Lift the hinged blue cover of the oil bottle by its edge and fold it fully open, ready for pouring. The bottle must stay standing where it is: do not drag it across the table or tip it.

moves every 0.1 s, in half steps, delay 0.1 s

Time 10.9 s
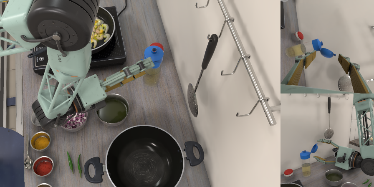C559 R503738415584504554524408469104e462620364

R431472464487466516500
R442468470487470516500
R460470478488476514500
R482482488491482508500
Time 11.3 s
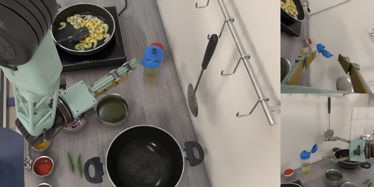C559 R491732409572516568538409482104e445601347

hold
hold
hold
hold
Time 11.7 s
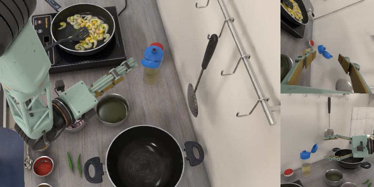C559 R490731408568519571540410485104e441597345

hold
hold
hold
hold
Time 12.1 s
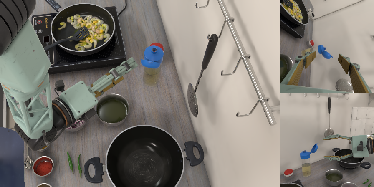C559 R490731408568519571540410485104e441597345

hold
hold
hold
hold
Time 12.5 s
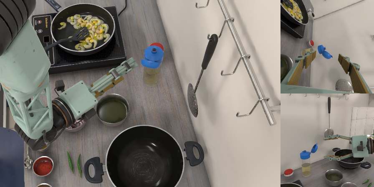C559 R490731408568519571540410485104e441597345

done
